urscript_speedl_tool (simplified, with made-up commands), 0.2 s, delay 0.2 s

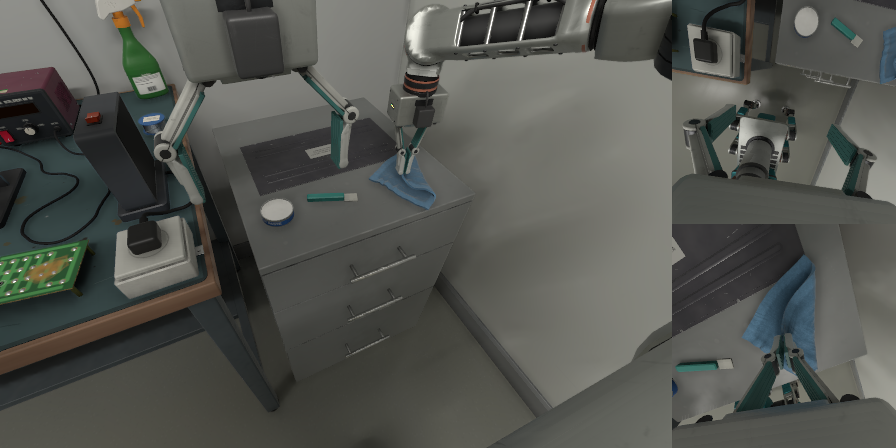R 158 421 576, 0 100 0, 98 0 19, 3. L -69 207 260, 0 100 0, 92 0 38, 144. Camera 1225, 0 73 68, 100 0 0

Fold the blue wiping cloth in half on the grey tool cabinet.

right: speedl(in_tool([0.001, 0.004, 0.000, 0.00, 0.00, 0.00]), a=5)
right: rq_move(245)
left: speedl(in_tool([0.000, 0.000, 0.000, 0.00, 0.00, 0.00]), a=5)
left: rq_move(0)
